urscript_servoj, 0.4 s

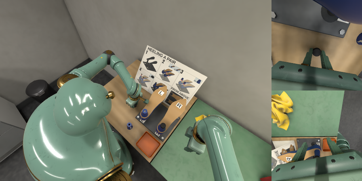R joints 149 53 -122 115 148 -103 147, 449 -260 1028, 1 0 -100, -88 -47 -1, 66. L joints 89 35 -92 127 109 -108 52, 382 108 816, 0 0 -100, -96 -27 0, 27. Torso joints 229. Base. Camera 200 -222 1622, 27 45 -85, 85 -53 -1
servoj([2.6071, 0.9248, -2.1328, 2.0127, 2.5893, -1.7983, 2.5733]) # right
rq_move(102) # right
servoj([1.5496, 0.6100, -1.6073, 2.2104, 1.9040, -1.8814, 0.9108]) # left
rq_move(192) # left
set_torso([0.229])
set_base([0.000, 0.000, 0.0000])

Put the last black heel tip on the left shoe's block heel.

servoj([1.6698, 0.5905, -1.5986, 2.2311, 2.0325, -1.8917, 1.0200]) # left
rq_move(255) # left
set_base([0.000, 0.000, 0.0002])
